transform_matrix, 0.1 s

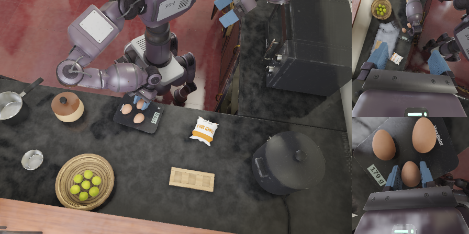R 419 -359 46, 14 -50 -86, -96 -26 0, 42. L 518 -70 556, -27 -70 -66, -83 52 -21, 94. Camera 953 -621 1157, -31 30 -90, 58 81 7
right matrix: 0.226 -0.964 0.137 0.419 -0.826 -0.265 -0.498 -0.359 0.516 -0.001 -0.856 0.046; gripper: 0.042
left matrix: -0.493 -0.826 -0.274 0.518 -0.490 0.523 -0.697 -0.070 0.719 -0.210 -0.662 0.556; gripper: 0.094

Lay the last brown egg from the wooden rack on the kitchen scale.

right gripper: 0.060
